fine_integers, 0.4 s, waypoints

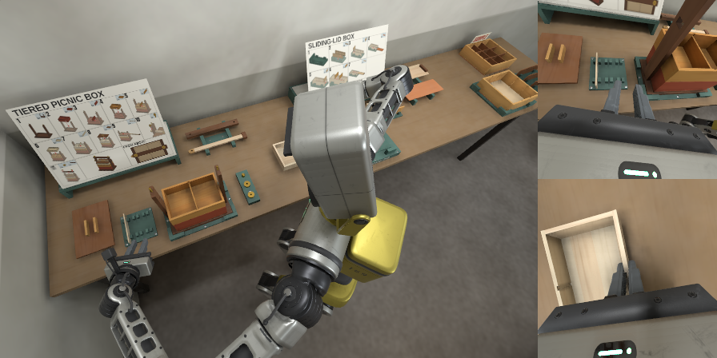R 292 -413 31, 30 34 -89, 75 -66 0, 7. L 538 259 127, 47 -67 -57, -82 -58 0, 22. Base. Camera 122 300 958, 16 -46 -87, -90 -43 6
29236,-41334,3130,-26244,-11861,-6342,658,53824,25945,12659,21824,-11349,11446,2205,0,0,0

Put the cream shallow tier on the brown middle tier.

30835,-39382,8973,-26234,-11847,-6334,0,53808,25961,12665,21821,-11349,11451,2205,1,-10,0
